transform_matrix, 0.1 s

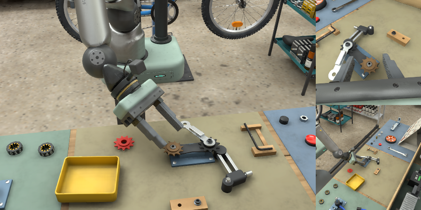R 627 68 948, 57 61 -55, 73 -68 0, 58. Base. Camera 1128 -21 1426, -78 10 -62, 13 99 -1
matrix: 0.373 0.734 0.567 0.627 0.403 -0.679 0.614 0.068 0.836 -0.001 -0.549 0.948; gripper: 0.058
base: 0.000 0.000 0.000

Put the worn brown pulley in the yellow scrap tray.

matrix: 0.375 0.733 0.567 0.628 0.403 -0.680 0.613 0.070 0.835 -0.002 -0.550 0.943
